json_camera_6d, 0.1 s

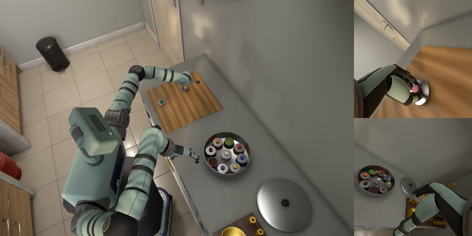R 28 162 937, 9 56 82, 99 2 -12, 81, tips 13 -10 103, 18 89 104, 3 90 105. L 58 -214 1600, 9 56 83, 20 80 -56, 14, tips 13 -24 104, 18 -51 105, 3 -51 105. Base. Camera 1232, -9 -56 -82
{"right": {"position": [0.028, 0.162, 0.937], "rotation": [0.081, -0.826, 0.557, 0.993, 0.017, -0.120], "gripper": 0.081, "thumb": [0.013, -0.010, 0.103], "index": [0.018, 0.089, 0.104], "middle": [0.003, 0.090, 0.105]}, "left": {"position": [0.058, -0.214, 1.600], "rotation": [0.976, -0.216, 0.038, 0.199, 0.802, -0.563], "gripper": 0.014, "thumb": [0.013, -0.024, 0.104], "index": [0.018, -0.051, 0.105], "middle": [0.003, -0.051, 0.105]}, "base": [0.000, 0.000, 0.000]}

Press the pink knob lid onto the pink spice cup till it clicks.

{"right": {"position": [0.027, 0.162, 0.937], "rotation": [0.081, -0.827, 0.556, 0.993, 0.016, -0.121], "gripper": 0.081, "thumb": [0.013, -0.010, 0.103], "index": [0.018, 0.089, 0.104], "middle": [0.003, 0.090, 0.105]}, "left": {"position": [0.058, -0.214, 1.600], "rotation": [0.976, -0.216, 0.038, 0.199, 0.802, -0.563], "gripper": 0.000, "thumb": [0.014, -0.037, 0.100], "index": [0.017, -0.043, 0.103], "middle": [0.004, -0.047, 0.104]}, "base": [0.000, 0.000, 0.000]}
